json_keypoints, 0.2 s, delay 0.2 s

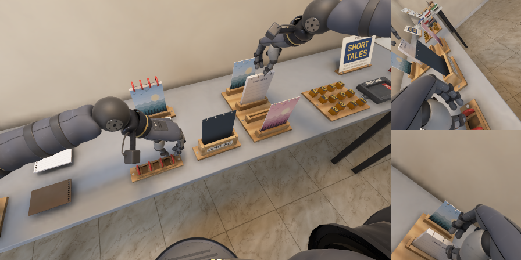R 606 -340 183, 0 1 -100, 99 16 0, 19, tips 15 30 124, 24 64 126, 6 64 125, -10 40 66, -21 39 60. L 419 -1 65, 0 0 -100, -16 99 0, 13, tips 15 -32 125, 24 -60 125, 6 -60 125, -10 -40 66, -21 -40 59. Base. Camera 123 -15 554, 59 -12 -80, -20 -98 0
{"right": {"points": [605.5, -340.9, 303.3, 586.4, -343.3, 183.3, 624.9, -337.1, 183.4], "thumb": [14.8, 29.6, 124.2], "index": [23.9, 63.7, 125.7], "middle": [6.3, 63.7, 124.8], "ring": [-9.7, 39.9, 65.8], "little": [-21.0, 38.8, 59.8]}, "left": {"points": [418.9, -1.6, 185.0, 416.8, 15.0, 65.0, 422.1, -17.3, 64.9], "thumb": [15.3, -32.5, 124.7], "index": [23.7, -60.5, 125.3], "middle": [5.8, -60.0, 125.5], "ring": [-10.0, -40.3, 65.8], "little": [-21.0, -39.5, 59.2]}, "base": [0.0, 0.0, 0.000]}

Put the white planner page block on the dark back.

{"right": {"points": [605.7, -341.6, 279.3, 586.8, -344.3, 159.2, 625.6, -338.2, 159.4], "thumb": [14.8, 30.1, 124.2], "ring": [-9.7, 39.9, 65.6], "little": [-20.8, 38.7, 59.9]}, "left": {"points": [419.0, -1.7, 184.8, 416.8, 14.7, 64.9, 422.1, -17.2, 64.8], "thumb": [15.3, -32.7, 124.7], "index": [23.7, -60.1, 125.9], "middle": [5.8, -60.2, 125.6], "ring": [-10.1, -40.4, 66.4], "little": [-20.7, -39.5, 59.1]}, "base": [0.1, 0.0, 0.000]}
